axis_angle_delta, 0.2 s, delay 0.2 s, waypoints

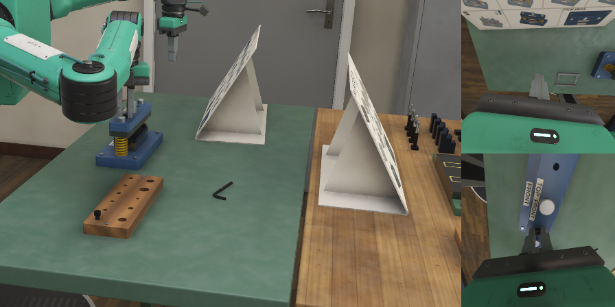R 391 -146 123, -1 0 -100, 97 24 -1, 12. L 481 263 182, 0 0 -100, -30 -96 0, 0. Base. Camera 589 -1694 582, 4 94 -34, 100 -2 5

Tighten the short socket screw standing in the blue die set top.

right position: 0.0 0.0 0.0; rotation: -0.22 0.48 0.85 0.1; gripper: 1.8
left position: 0.0 0.0 0.0; rotation: 0.21 -0.24 0.95 0.5
